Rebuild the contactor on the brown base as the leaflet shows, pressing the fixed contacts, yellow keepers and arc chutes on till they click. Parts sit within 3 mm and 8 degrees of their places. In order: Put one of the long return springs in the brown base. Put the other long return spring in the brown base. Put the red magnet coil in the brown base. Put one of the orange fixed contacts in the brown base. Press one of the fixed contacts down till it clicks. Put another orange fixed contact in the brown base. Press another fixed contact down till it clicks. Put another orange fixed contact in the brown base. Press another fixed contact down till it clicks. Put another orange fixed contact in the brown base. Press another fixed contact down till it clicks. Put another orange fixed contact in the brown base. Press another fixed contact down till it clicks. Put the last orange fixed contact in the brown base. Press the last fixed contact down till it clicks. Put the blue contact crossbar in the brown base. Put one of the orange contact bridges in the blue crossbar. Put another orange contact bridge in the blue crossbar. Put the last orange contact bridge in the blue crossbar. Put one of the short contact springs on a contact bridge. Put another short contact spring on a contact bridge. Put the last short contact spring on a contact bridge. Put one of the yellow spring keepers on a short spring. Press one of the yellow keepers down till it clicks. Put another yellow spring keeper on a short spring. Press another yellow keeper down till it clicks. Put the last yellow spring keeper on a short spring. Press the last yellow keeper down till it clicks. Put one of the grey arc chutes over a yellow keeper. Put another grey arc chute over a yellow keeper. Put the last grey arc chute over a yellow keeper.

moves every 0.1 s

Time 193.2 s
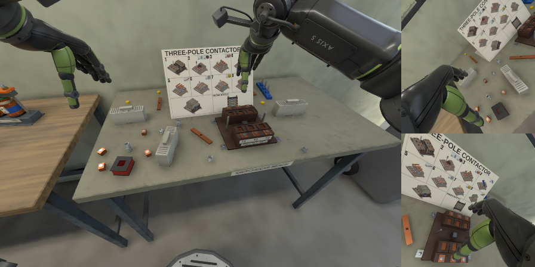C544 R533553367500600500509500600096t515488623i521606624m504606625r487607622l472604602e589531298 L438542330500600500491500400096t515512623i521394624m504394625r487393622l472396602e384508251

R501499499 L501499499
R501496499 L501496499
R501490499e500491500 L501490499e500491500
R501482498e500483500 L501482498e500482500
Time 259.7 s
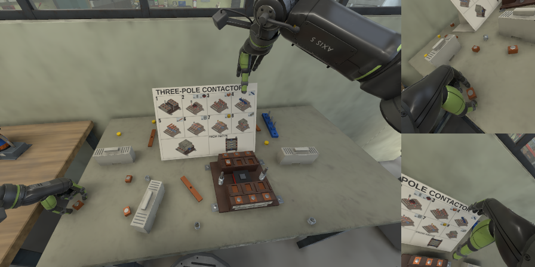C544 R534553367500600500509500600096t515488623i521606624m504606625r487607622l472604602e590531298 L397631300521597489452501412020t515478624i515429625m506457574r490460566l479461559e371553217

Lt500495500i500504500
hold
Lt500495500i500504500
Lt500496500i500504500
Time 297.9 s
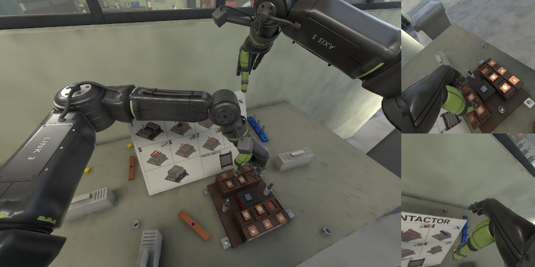C544 R533552367500600500509500600096t515488623i521606624m504606625r487607622l472604602e588530297 L533597309488597481401487491020t515478625i515428626m507457574r490460566l478461560e440546318

L475474518502498499500
L470470521502498499500
L466466523503498499500
L464465525503497499500
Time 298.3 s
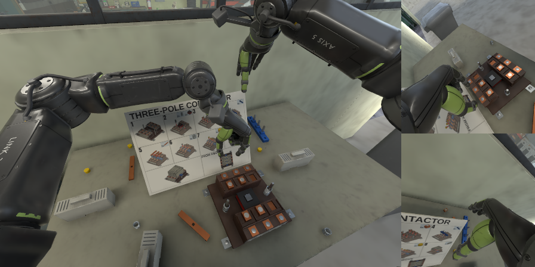C544 R533553366500600500509500600096t515488623i521606624m504606625r487607622l472604602e589530297 L520584319491598484401489487022t515479625i515427626m507457574r490460566l478461560e428542315

L465464525503497499500e474487490
L465464526503497499500e475487489
L464465527503497499500e478489489
L462468527502497499500
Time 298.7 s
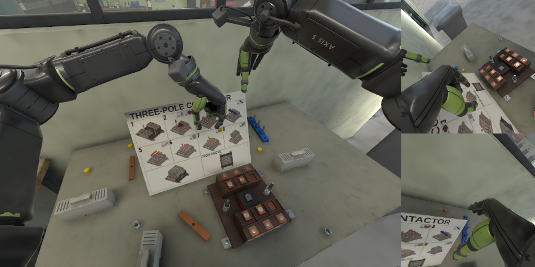C544 R533553367500600500509500600096t515488623i521606624m504606625r487607622l472604602e589530297 L504569332494599488402492481022t515479625i515427626m507457574r490460566l478461560e416537310

L461471528502498499500
L459475530503498499500
L458480531504497499500
L457485532504497499500e487497492
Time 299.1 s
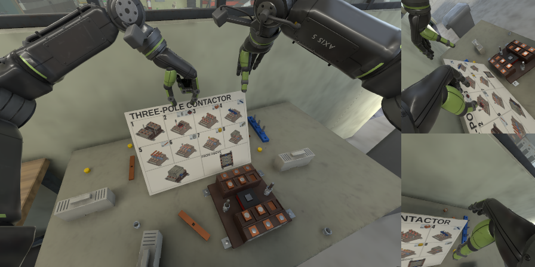C544 R533552367500600500509500600096t515488623i521606624m504606625r487607622l472604602e589530297 L486559346497600493403495477022t515479625i515427626m507457574r490460566l478461560e408536306

L456489532503497500500
L456493532503497500500
L456497533503497499500
L456500533503497499500
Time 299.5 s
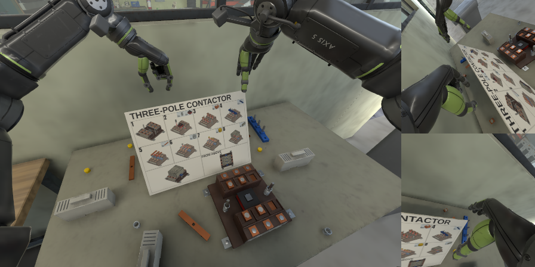C544 R533552366500600500509500600096t515488623i521606624m504606625r487607622l472604602e589530297 L466557362499600497404498473022t515479625i515427626m507457574r490460566l478461560e403537304

L458506531503497500500
L461514529503497500500e500506502
L473531520503498500500e494514499
L486546510e491521498
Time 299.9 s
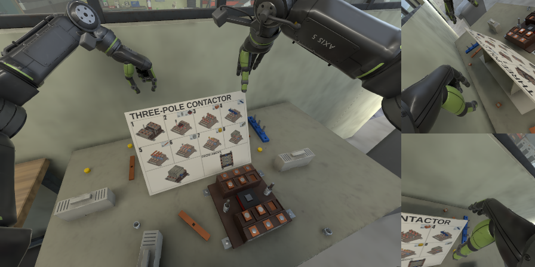C544 R533552366500600500509500600096t515488623i521606624m504606625r487607622l472604602e589530297 L452567373499600500405499469022t515479625i515427626m507457574r490460566l478461560e402541303

L495554503e490526496
L500555500e491527495
L502555498e493525496
L502555498e496524497
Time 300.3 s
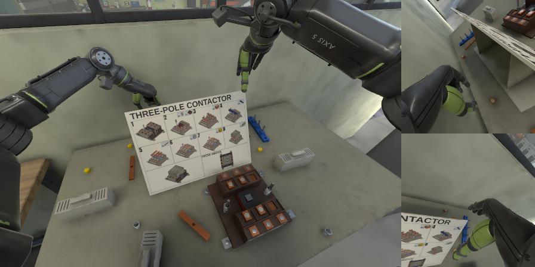C544 R533552366500600500509500600096t515488623i521606624m504606625r487607622l472604602e589530297 L451592373499600500405499470022t515479625i515427626m507457574r490460566l478461560e397552301

L501552499e498523497
L501547499e500521498
L501539498e501517499
L501532498e502513500
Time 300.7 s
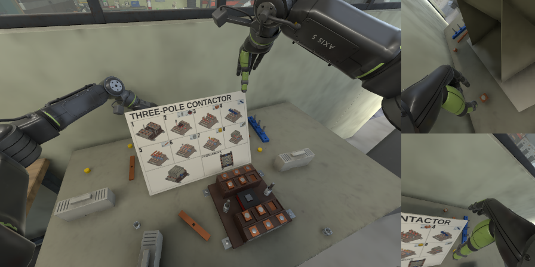C544 R533552366500600500509500600096t515488623i521606624m504606625r487607622l472604602e589530297 L451612373499600500405499470022t515479625i515427626m507457574r490460566l478461560e397561300

L501523499
L501514499
L501506499
hold
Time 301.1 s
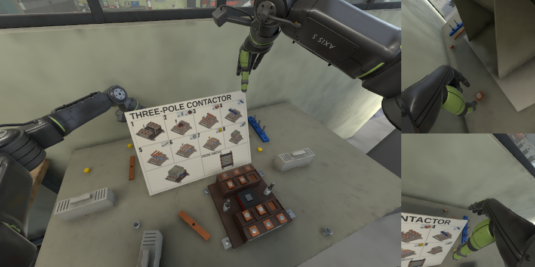C544 R533552366500600500509500600096t515488623i521606624m504606625r487607622l472604602e589530297 L451618373499600501405499470022t515479625i515427626m507457574r490460566l478461560e397564300

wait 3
L502498498
hold
L502498499
L501498499
hold
hold
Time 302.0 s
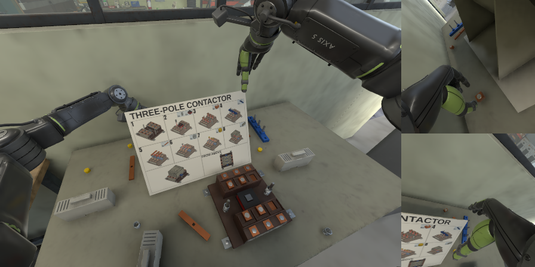C544 R533552366500600500509500600096t515488623i521606624m504606625r487607622l472604602e589530297 L451618373499600501405499470022t515479625i515427626m507457574r490460566l478461560e397564300

L500508498t500499500i500502500
L500518498
L500521499
L500518500
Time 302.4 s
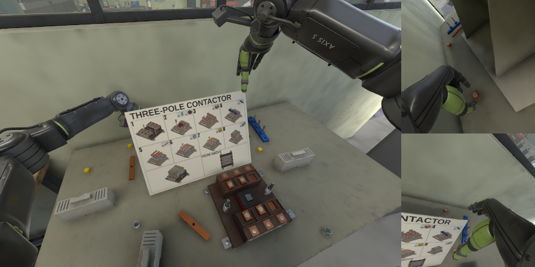C544 R533552366500600500509500600096t515488623i521606624m504606625r487607622l472604602e589530297 L451625373499600500405499470020t515478625i515429626m507457574r490460566l478461560e398567300

L500514499
L501509498
L501504499
hold
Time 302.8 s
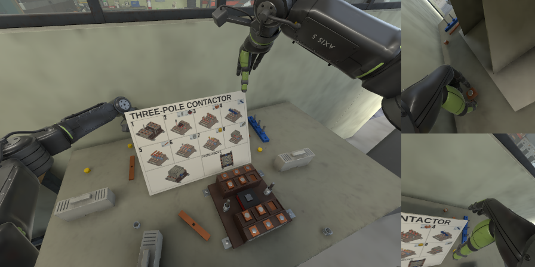C544 R533552366500600500509500600096t515488623i521606624m504606625r487607622l472604602e589530297 L451630373499600501405499470020t515478625i515429626m507457574r490460566l478461560e399570300

hold
hold
Lt500494500i500507500
hold
Lt500495500i500508500
